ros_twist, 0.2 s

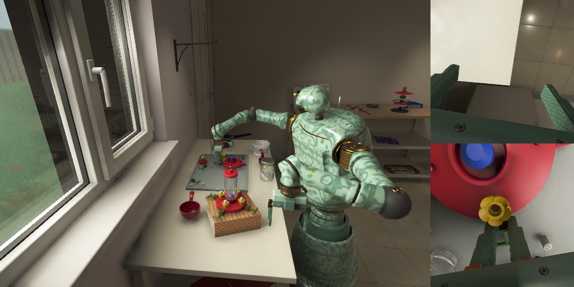R 542 -390 835, 0 1 -100, 33 94 1, 16. L 460 380 934, 6 11 -99, -90 44 0, 110. Base. Camera 826 1015 1525, -17 -91 -37, -98 20 -4

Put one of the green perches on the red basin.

right_twist: {linear: {x: -0.001, y: 0.001, z: -0.007}, angular: {x: 0.00, y: 0.00, z: 0.00}}
right_gripper: {position: 0.008}
left_twist: {linear: {x: 0.000, y: 0.000, z: 0.000}, angular: {x: 0.00, y: 0.00, z: 0.00}}
left_gripper: {position: 0.110}
cmd_vel: {linear: {x: 0.000, y: 0.000}, angular: {z: 0.00}}
